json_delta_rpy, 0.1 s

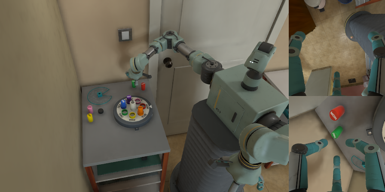R 312 -602 949, -11 -50 -86, 94 24 -25, 47, tips 0 -32 146, 27 15 147, -27 16 147. L 337 301 1220, 0 0 -100, 0 -100 0, 142, tips 0 82 147, 71 -41 147, -71 -41 147. Base. Camera 725 472 1930, -29 -64 -71, -91 41 0

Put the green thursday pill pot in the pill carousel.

{"right": {"position": {"x": -1.8, "y": -6.8, "z": -7.3}}}
